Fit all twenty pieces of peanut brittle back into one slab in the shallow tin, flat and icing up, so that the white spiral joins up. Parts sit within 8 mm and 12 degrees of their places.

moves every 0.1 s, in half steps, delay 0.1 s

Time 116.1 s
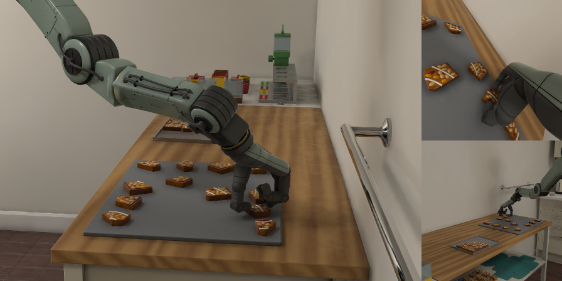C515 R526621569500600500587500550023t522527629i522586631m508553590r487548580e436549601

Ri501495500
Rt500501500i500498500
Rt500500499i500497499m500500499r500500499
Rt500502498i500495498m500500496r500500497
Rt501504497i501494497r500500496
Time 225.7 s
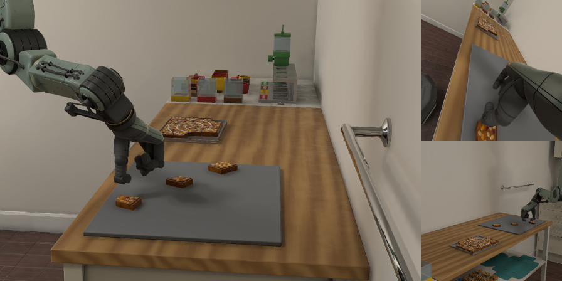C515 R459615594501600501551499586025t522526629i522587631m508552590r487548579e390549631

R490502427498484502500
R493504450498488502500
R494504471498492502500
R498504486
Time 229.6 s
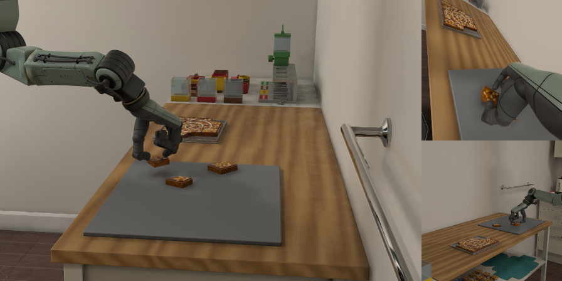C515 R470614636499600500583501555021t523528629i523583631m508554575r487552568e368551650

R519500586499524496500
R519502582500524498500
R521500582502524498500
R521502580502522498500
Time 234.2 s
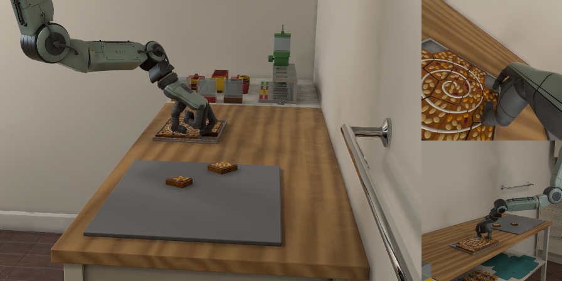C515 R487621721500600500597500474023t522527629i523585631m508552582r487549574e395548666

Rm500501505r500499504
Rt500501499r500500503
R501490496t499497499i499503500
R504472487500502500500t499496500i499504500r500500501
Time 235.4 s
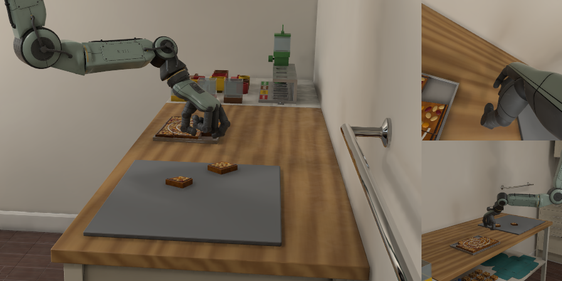C515 R496615687499600501588501453030t522523629i522590630m508553590r487548580e392550657

R532502375498526500500
R532500375498524500500
R529500385498522498500
R524502406498520498500
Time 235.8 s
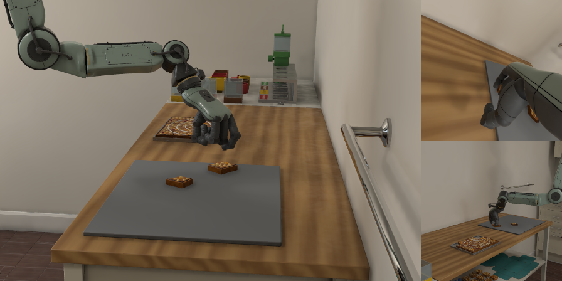C515 R504615656499600501577501436030t522523629i522590630m508553590r487548580e396549652

R519504431498514498500
R512506456498510500500
R507506475
hold
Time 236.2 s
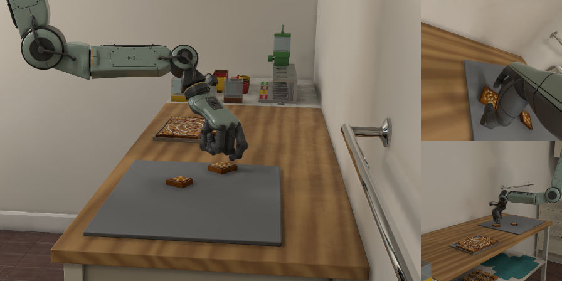C515 R508616643499600501570501429030t522523629i522590630m508553590r487548580e399549650

hold
hold
hold
hold
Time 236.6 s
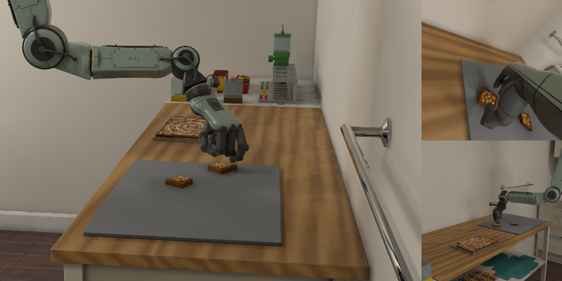C515 R508616642499600500570501428030t522523629i522590630m508553590r487548580e399549650

R500510500
R500518500
R498518500500502498500
R500516500
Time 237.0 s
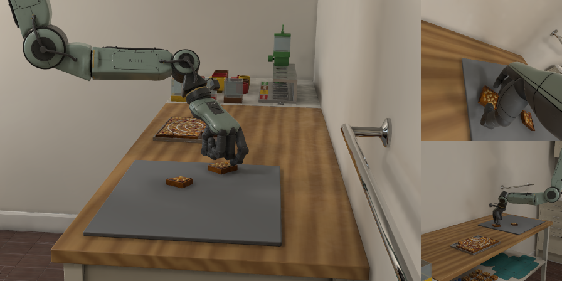C515 R508619642500600500569500428030t522523629i522590630m508553590r487548580e400549650

R500510500500500500500
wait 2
Rt500501500i500498500
Rt501504500i501495500
hold
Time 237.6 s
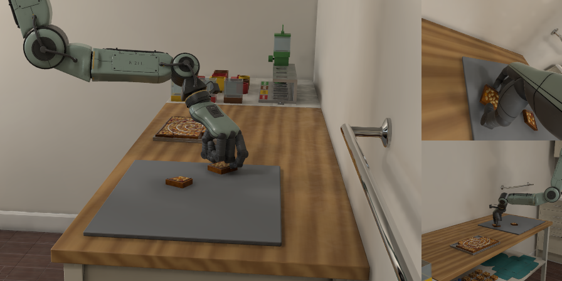C515 R508621642500600500569500428029t522523629i522589630m508553590r487548580e400548650

Rt500504499i500495500
Rt500501499i500499499
Rt500503499i500497499m500500498r500500498
Rt501506498i501495498m500499496r500500496
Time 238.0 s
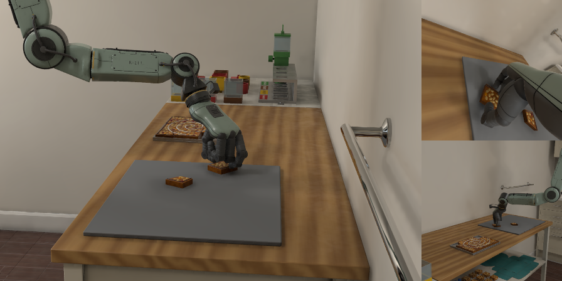C515 R508621642500600500569500428026t522525629i522587630m508553590r487548579e400549650

Ri501494498
R500498500t500507498i501493498m500500496r500500496
R500492500m500500496r500500497
R500484502m500500496r500500497
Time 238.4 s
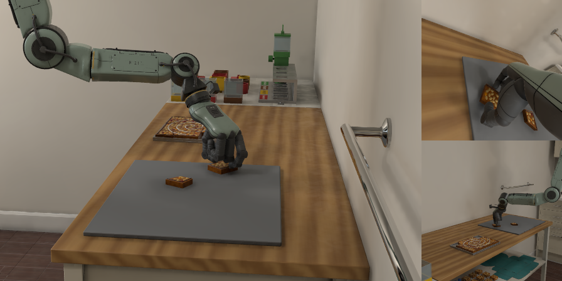C515 R508620642500600500569500428025t523525629i522587630m508552585r487548575e400549650

R499474510500496500500m500500496r500501497
R497468527500492500500
R493476555500486500500m500500496r500501497
R491486584500480500500
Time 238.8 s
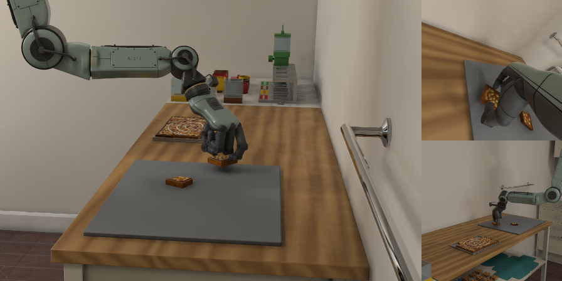C515 R508615645500600500571500430025t522525629i522587630m508552580r487549571e398549651

R490494606500474500500m500501497r500501497
R489500616500472500500
R487500619500470502500
R490500620502470502500t500506498m500501499r500501499
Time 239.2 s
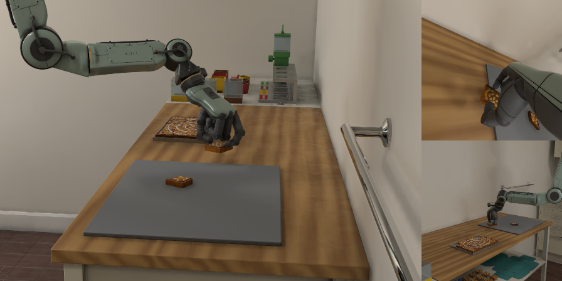C515 R505614667500600499583499444026t522525629i522587630m508553577r487550568e396549654

R490500622502470500500
R488500621502468500500
R488500621502468502500
R489500618502470502500
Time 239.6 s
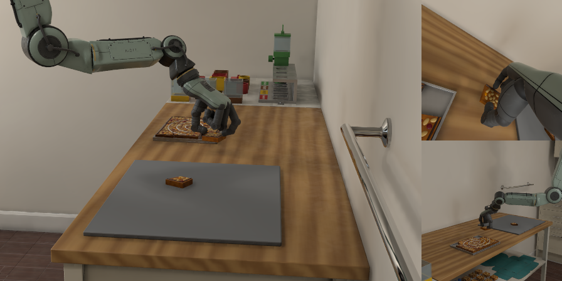C515 R502614693500600499594499465026t522525629i522587630m508554576r487551567e397549659

R491502602502476500500
R494506579502480500500
R495512551502486500500
R498514531502492500500
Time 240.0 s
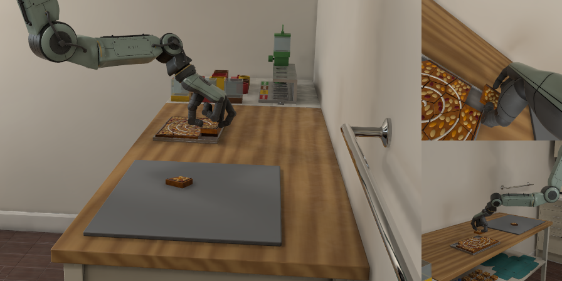C515 R500615715500600499599500483026t522525629i522587630m508554576r487551567e401547666

hold
R500502502
R500500500502500500500
hold
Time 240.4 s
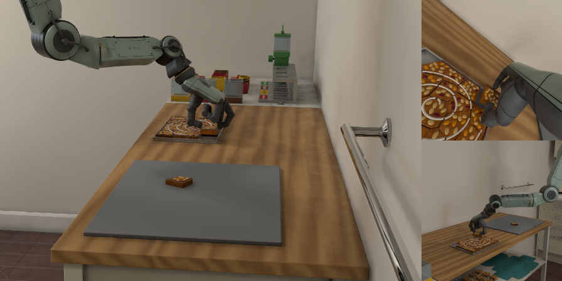C515 R500617719500600499599500487026t522525629i522587630m508554576r487551567e401546667

hold
R498504502
R497510504500498500500
R498510502
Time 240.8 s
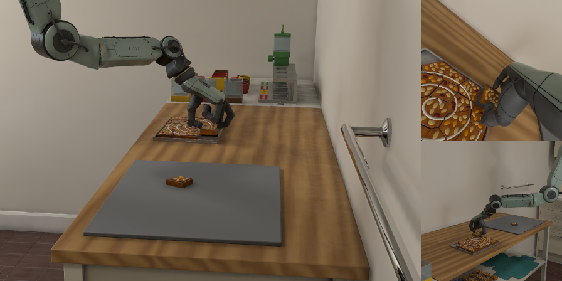C515 R499617720500600500599500487026t522525629i522587630m508554576r487551567e401546667

R500508500
R498504502
R495502505
R495502507
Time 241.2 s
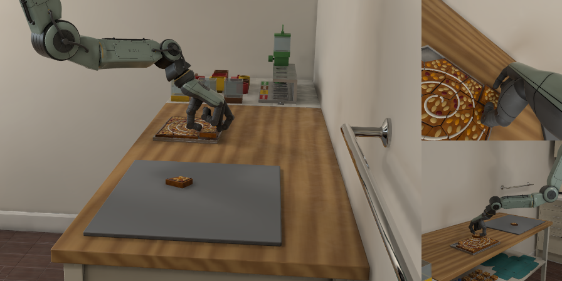C515 R499619720500600500599500488026t522525629i522587630m508554576r487551567e401546668

R495504505
R498508500
R502512498
hold
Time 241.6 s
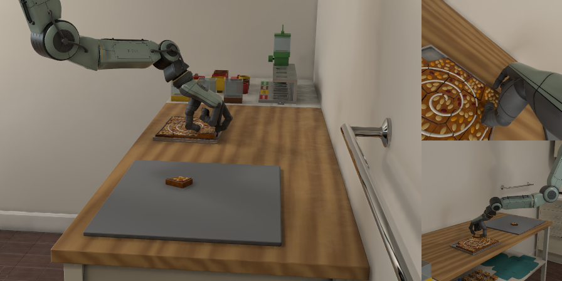C515 R498620721500600500599500488026t522525629i522587630m508554576r487551567e401546668

hold
R500500500
hold
Rt500505499i501495499
Rt500502500i500498500
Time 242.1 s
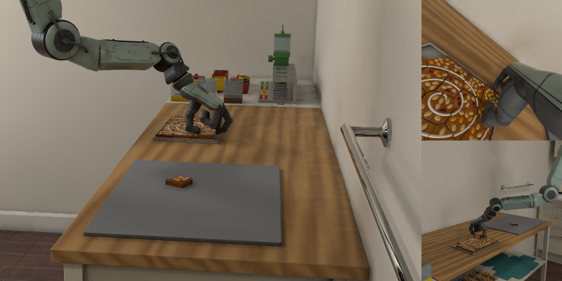C515 R498621721500600500599500488026t522525629i522587630m508554576r487551567e402546668

Rt500499500i500501500
hold
Rt500498500i500502500
Rt500498500m500499505r500498504
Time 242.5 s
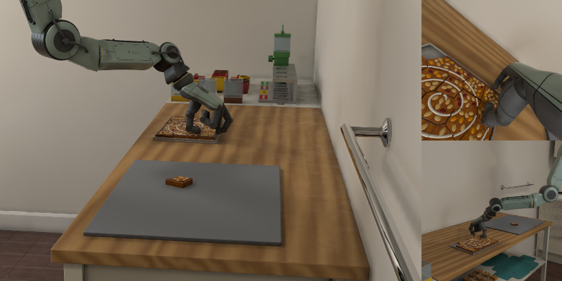C515 R498621721500600500599500488027t522525629i522588631m508554576r487551567e402546668

Rm500499507r500497507
Rm500500507r500497508
Rm500500507r500499507
Rm500499506r500500505
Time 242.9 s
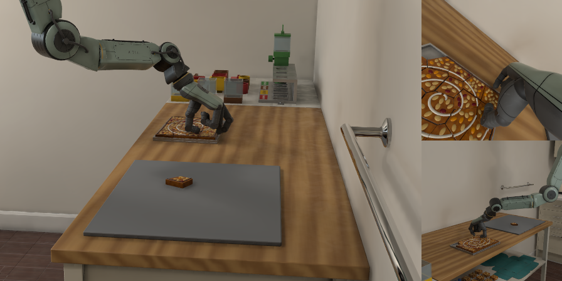C515 R498621721500600500599500488029t522523629i522589631m508553582r487548574e402546668

Rm500499505
R500496498r500500502
R499482492500504500500
R497468480500510500500
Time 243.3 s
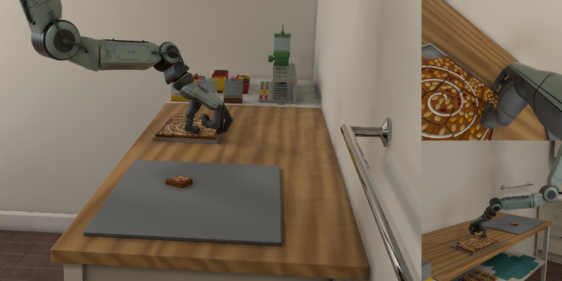C515 R498621721500600500599500488029t522523629i522589631m508552589r487548579e401546668

R494472452500524500500
R488484425500540502500
R486494407500550502500
R484500395498558500500
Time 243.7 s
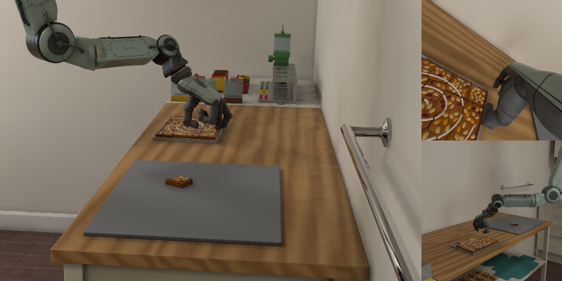C515 R497615711500600501595500470029t522523629i522589631m508552589r487548579e398547664

R483502389498560500500
R485500387498560500500
R483500387498562500500
R483502389498562500500
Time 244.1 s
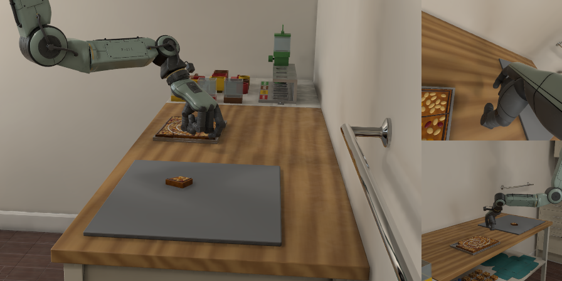C515 R494615687500600501573500432029t522523629i522589631m508552589r487548579e395549660

R483502389498560502500
R483502389498560502500
R485500389498560500500
R485500387498560500500
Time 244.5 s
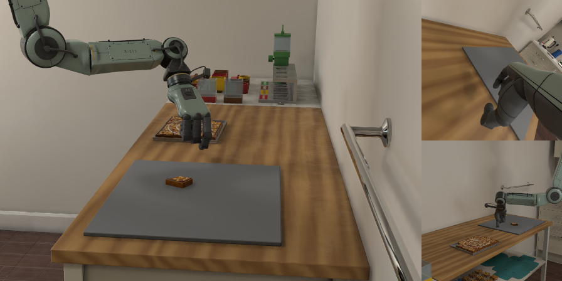C515 R491615663500600501535501406029t522523629i522589631m508552589r487548579e397549656

R483500387498562502500
R483500389496562503500
R485502389496560501500
R486502391498558500500
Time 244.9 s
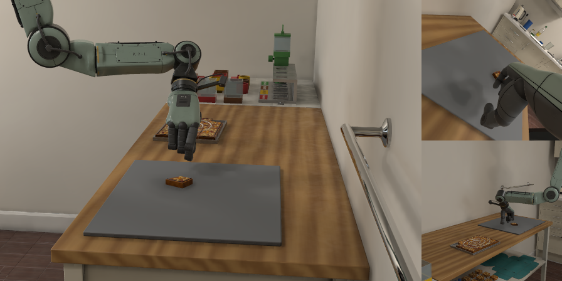C515 R487615635500600501484501401029t522523629i522589631m508552589r487548579e404547651

R486500405498550502500
R488502425498540502500
R491506449498530500500
R496506468498518500500
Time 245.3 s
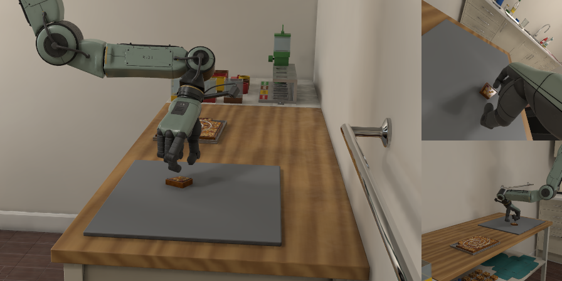C515 R484616618500600501454501411029t522523629i522589631m508552589r487548579e410546647

R498504484498508500500
hold
hold
hold
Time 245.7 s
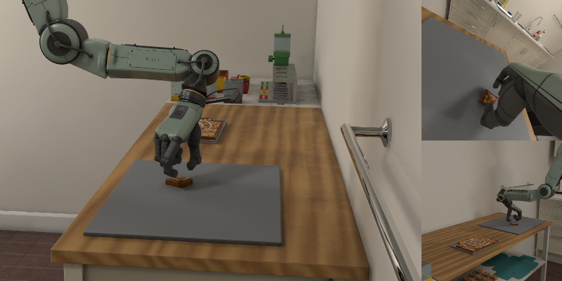C515 R484616613500600500446500416029t522523629i522589631m508552589r487548579e412545646

hold
R498510500500502500500t500503500i500498500
R496518501t499502500i500497499
R498520498t500500499i500498500
R500516500t500501500
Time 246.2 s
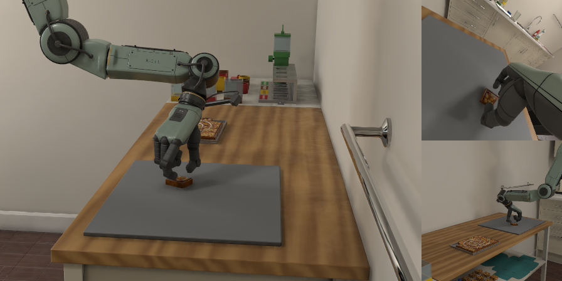C515 R483619613500600500446500416026t522525629i522587630m508552589r487548579e412545646

R500510500
Rt500501500
hold
hold
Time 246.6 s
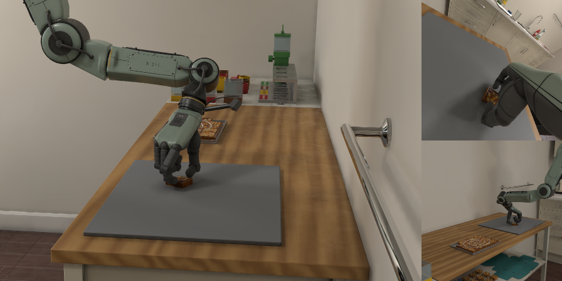C515 R484621613500600500446500416025t522525629i522587631m508552589r487548579e413544646

Rt500504500i500496500
Rt501505500i501495500
Ri501495500
Rt500503500i501495500
Rt500499499i500498499
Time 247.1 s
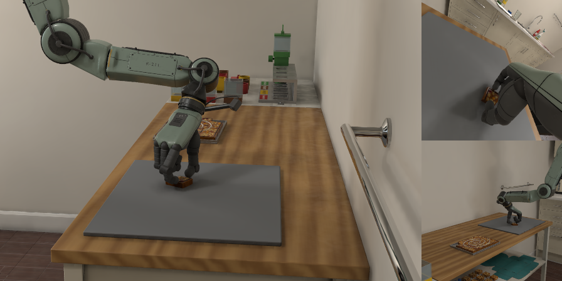C515 R483621613500600500446500416020t522529629i523583631m508552589r487548579e413544646

Rt500502499i500496498m500500498r500501498
Rt500504498i500495497m500500496r500500496
Rt501506498i501495498
R500496500t500506498i501493498m500500496r500500497
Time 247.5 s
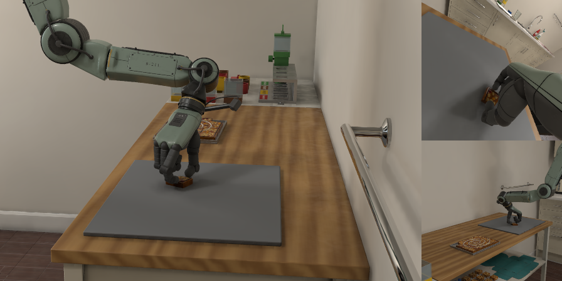C515 R483621613500600500446500416020t522528629i523582630m508552587r487549577e413544646

R500488500m500500496r500500497
R501478506500498500500m500500496r500500497
R502470518500494500500m500500496r500500497
R507470539500484500500m500500496r500501497
